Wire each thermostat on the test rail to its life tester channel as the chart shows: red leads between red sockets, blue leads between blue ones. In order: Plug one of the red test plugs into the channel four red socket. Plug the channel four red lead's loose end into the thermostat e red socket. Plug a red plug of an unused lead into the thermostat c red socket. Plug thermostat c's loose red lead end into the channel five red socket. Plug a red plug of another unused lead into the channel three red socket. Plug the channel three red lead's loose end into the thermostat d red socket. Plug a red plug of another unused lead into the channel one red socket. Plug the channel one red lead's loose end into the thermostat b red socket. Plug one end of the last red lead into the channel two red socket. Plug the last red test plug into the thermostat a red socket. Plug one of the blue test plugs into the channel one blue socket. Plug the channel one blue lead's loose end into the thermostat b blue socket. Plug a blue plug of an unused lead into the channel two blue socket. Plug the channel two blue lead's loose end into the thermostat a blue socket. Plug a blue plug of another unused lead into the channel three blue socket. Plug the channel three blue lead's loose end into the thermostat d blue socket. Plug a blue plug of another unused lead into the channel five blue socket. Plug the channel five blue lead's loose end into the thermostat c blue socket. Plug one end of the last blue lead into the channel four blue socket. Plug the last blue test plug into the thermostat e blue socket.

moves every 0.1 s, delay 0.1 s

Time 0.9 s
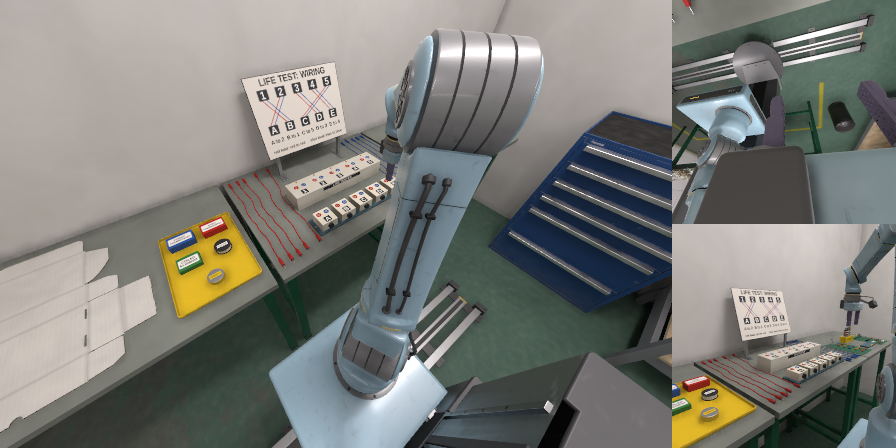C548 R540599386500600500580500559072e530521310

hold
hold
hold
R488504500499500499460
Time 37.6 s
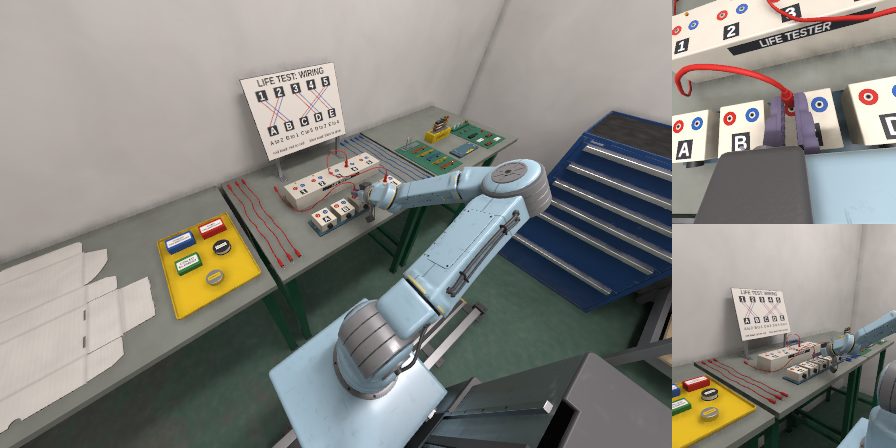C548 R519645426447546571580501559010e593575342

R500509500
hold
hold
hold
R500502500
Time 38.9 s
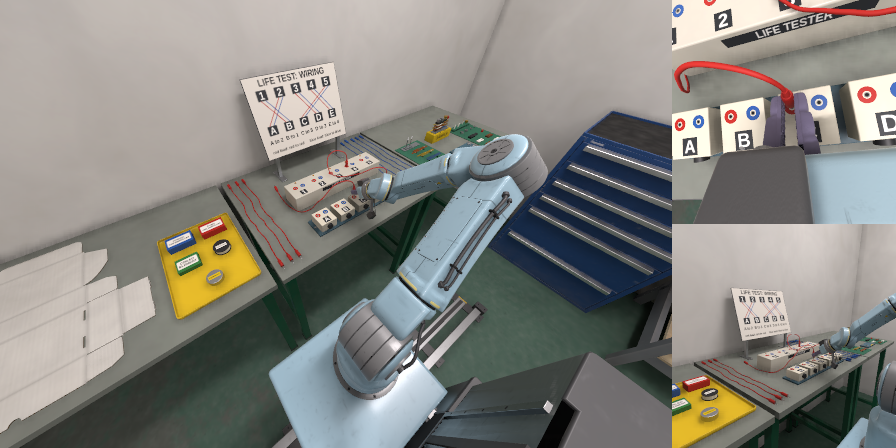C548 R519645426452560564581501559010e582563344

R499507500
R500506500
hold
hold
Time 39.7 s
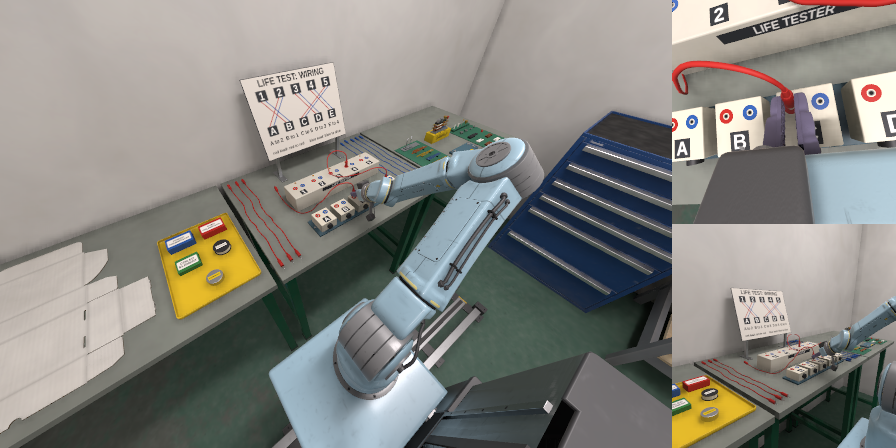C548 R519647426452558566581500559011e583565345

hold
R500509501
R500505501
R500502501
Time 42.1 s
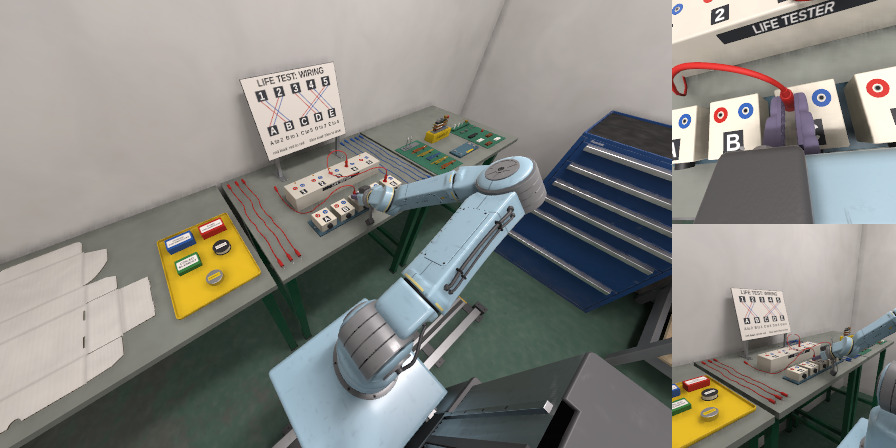C548 R519649425449550570581500559011e590574344

hold
hold
R501496498
R503487493
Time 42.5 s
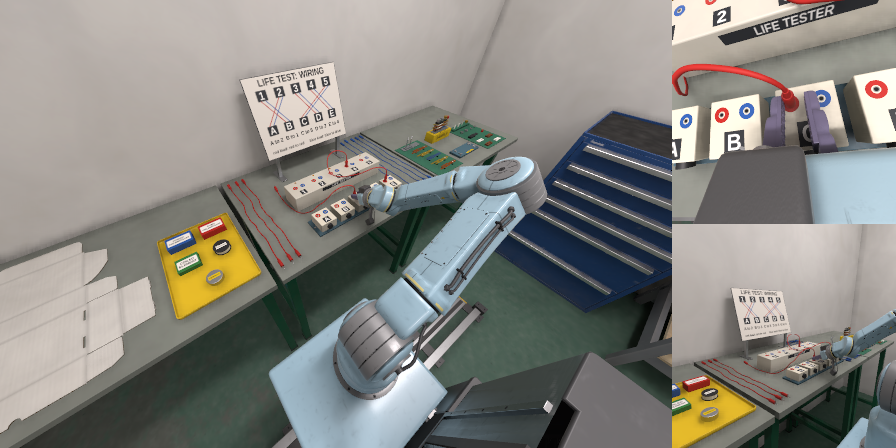C548 R519648425449549570581500559021e591573343

R505476490
R505466491
R504456493
R503448496
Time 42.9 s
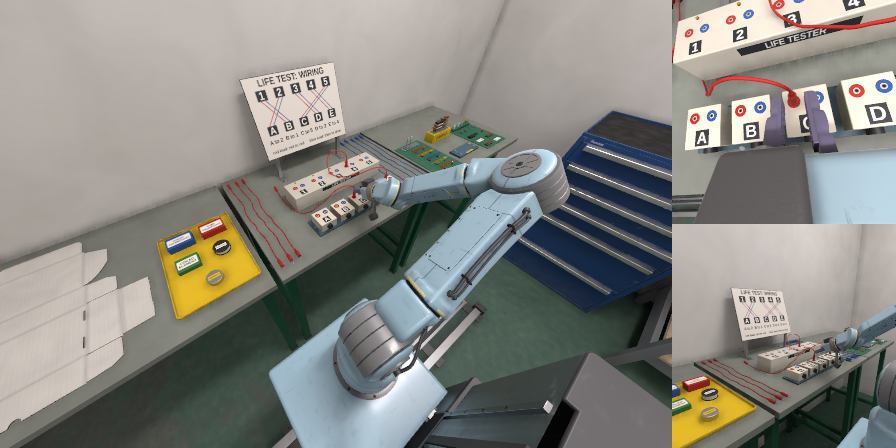C548 R521634421449549570581500559021e590562333

R501441498
R499437500500499500500
R491442501502497496500
R480450503505495490500
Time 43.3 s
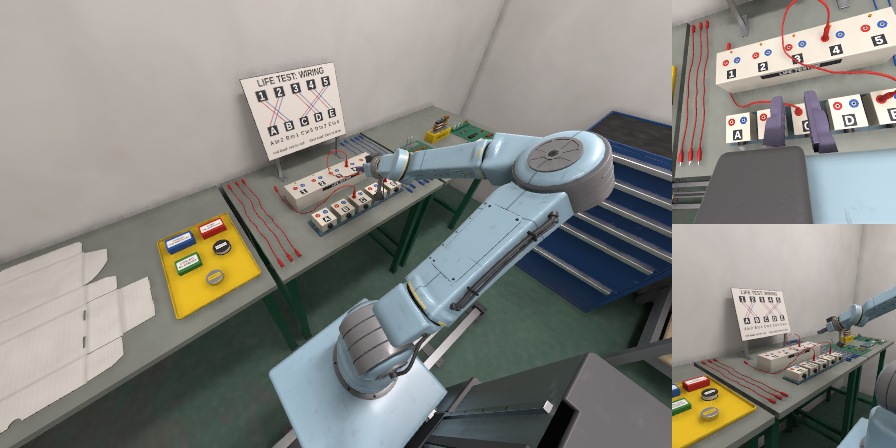C548 R520608421449550570580497560021e583548321

R467464506508493483500
R458478507511491478500
R455489507512490477500
R461496506510490478500
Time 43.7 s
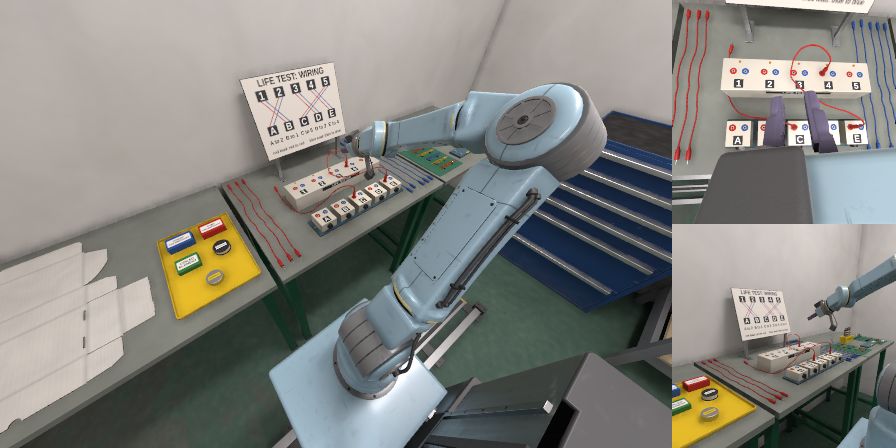C548 R503596424455554571566466567021e560533322

R468499506509490479500
R473501505508491481500
R477502503507492483500
R479501503506493484500
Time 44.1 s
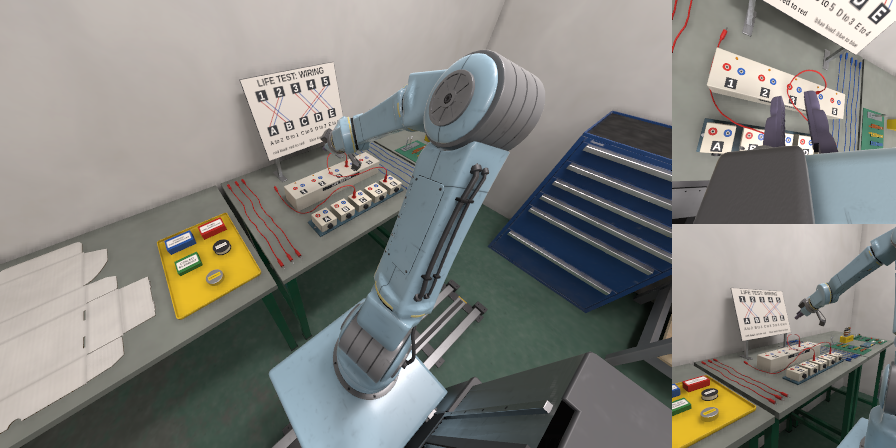C548 R491597426462557572542441569021e541528324

R480501503505493485500
R481503503505493485500
R483504503504494486500
R482503502504493486510
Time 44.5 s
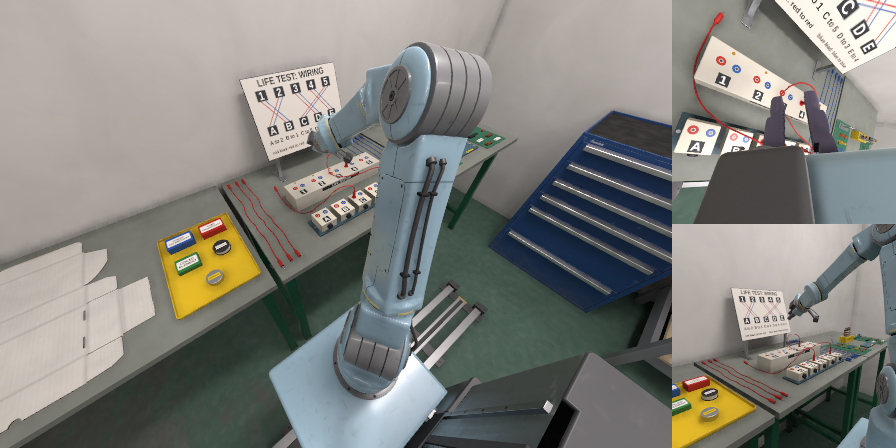C548 R482598427467560573520429567021e526526325

R484504502504493486500
R484505502504493486500
R483505503504492485500
R482506503504492484500
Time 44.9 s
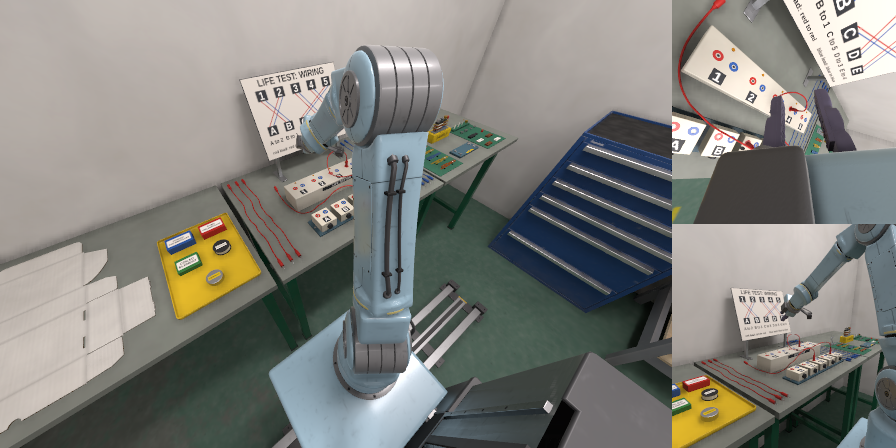C548 R475599428472562573496423564031e514526326

R480509503504491483500
R478510503504490481500
R477513504504488478500e469509504
R474516504504486475500e468512506
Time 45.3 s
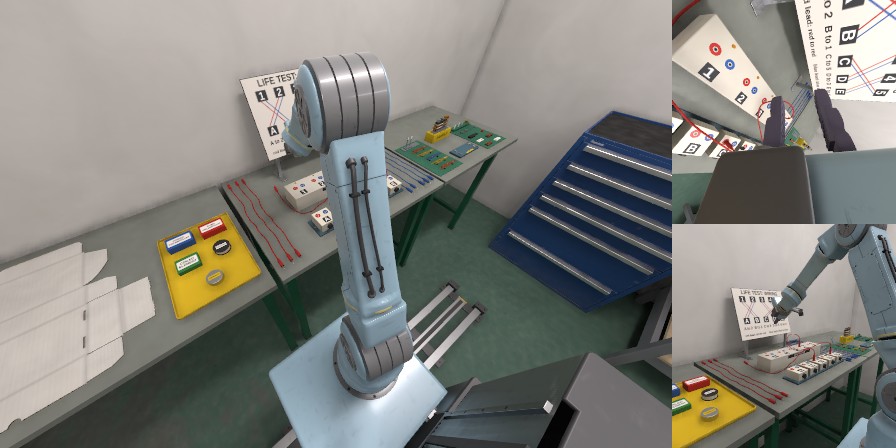C548 R465604430479565573464425556031e500529327

R473519504504485474500e468513508
R472520504503485474500
R472522504502485474500
R472525504502485474500
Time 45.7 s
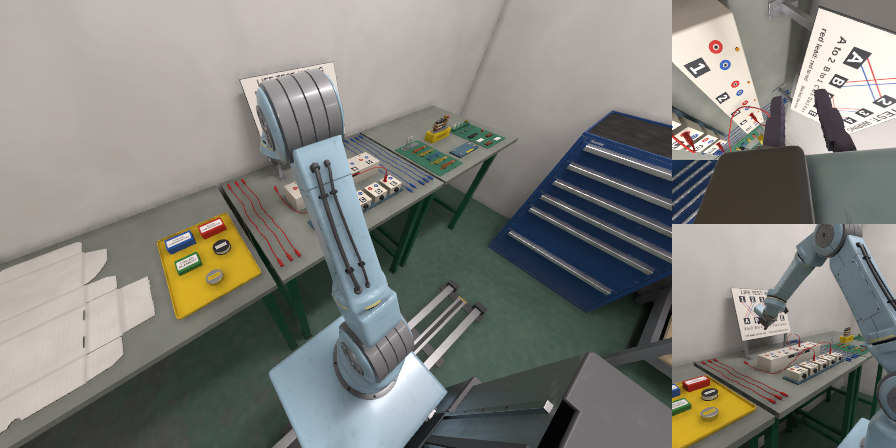C548 R453613432489568572426446540031e487535332

R472528504501484474500
R471532504500484474500
R475538505499485476500
R478545503499486478500
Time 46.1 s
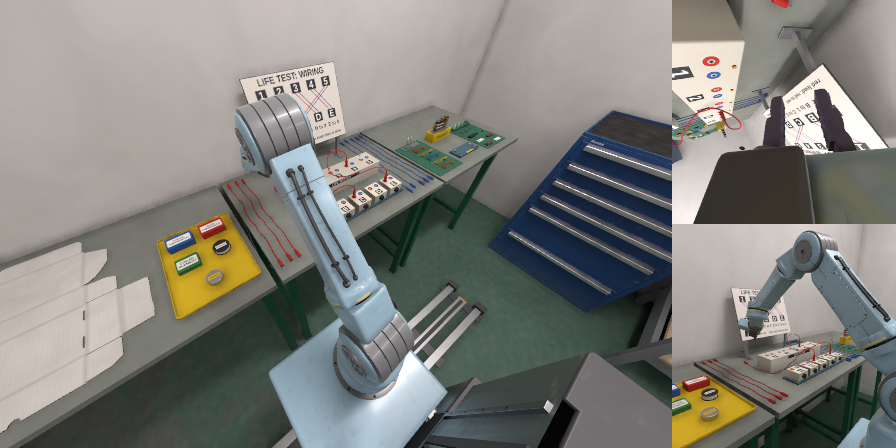C548 R441627434499570571404480519031e475546339

R486545507499489483500
R492541511499493489500
R498533513500496495500
R500525513
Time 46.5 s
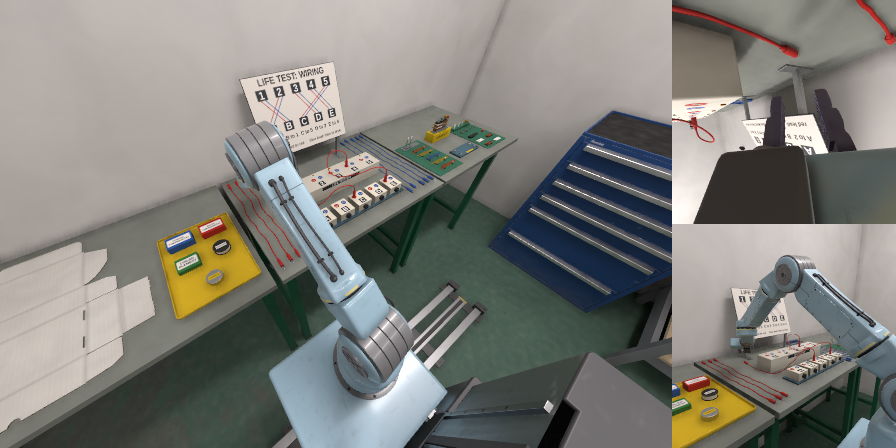C548 R437645438504571571400499507031e466559346

R500514509500500500500
hold
hold
R501499500
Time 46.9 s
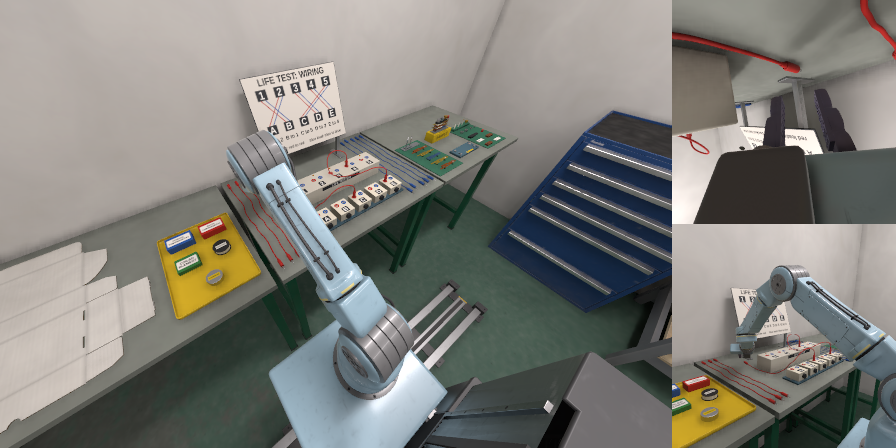C548 R436649440504571571400499507031e465562348

hold
hold
R501507508
R502515516
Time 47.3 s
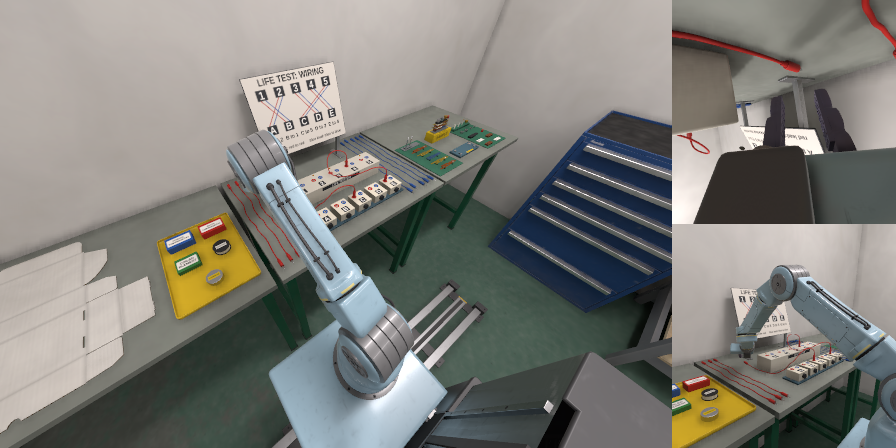C548 R437650442504571571400499507031e465563350

R503519520500499500500
R502517518
R502516516
R501515512
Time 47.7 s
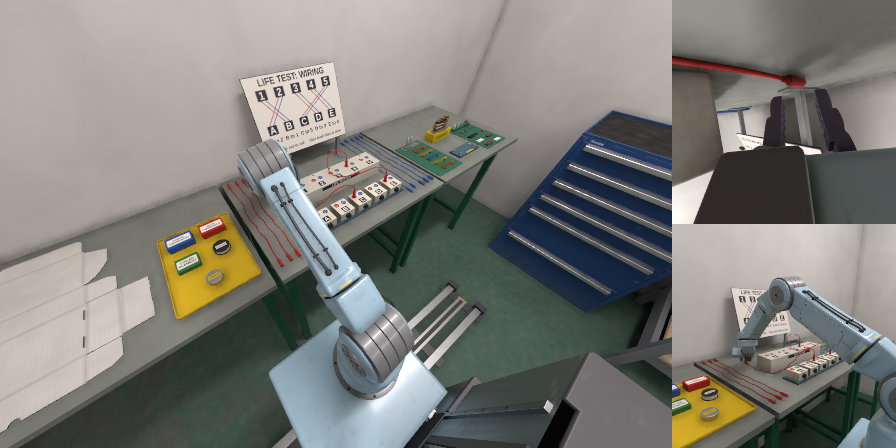C548 R438658449504571571400499506031e465572356

R501511507
R500508504
R500504502
hold
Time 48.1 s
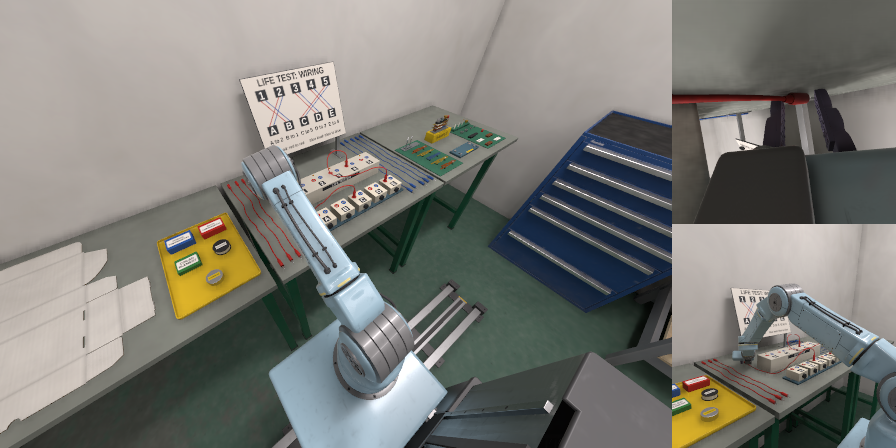C548 R438661452504571571400499506031e465575358

hold
R500502501500500500469
hold
hold
hold
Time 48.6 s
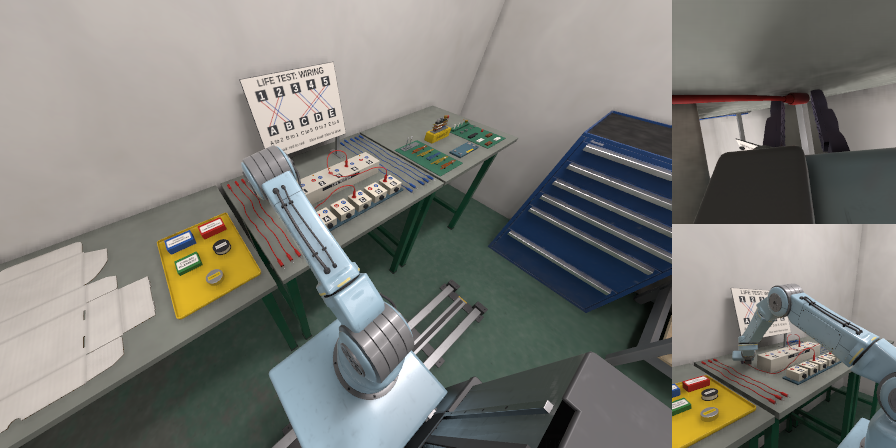C548 R438661452504570571400499506017e465575358

hold
hold
hold
hold
